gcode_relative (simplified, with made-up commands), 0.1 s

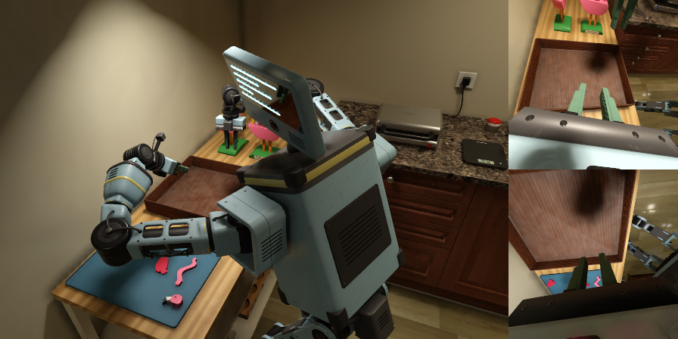R 518 -67 285, -10 15 -98, -84 -55 1, 22. L 516 168 292, 15 -75 -64, -98 -20 0, 27. Base. Camera -476 673 1010, 63 -54 -56, -67 -74 -3

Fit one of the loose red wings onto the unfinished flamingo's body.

T2 G91 G1 X5.9 Y9.1 Z-9.0 A1.6 B0.1 C0.0 S38.0
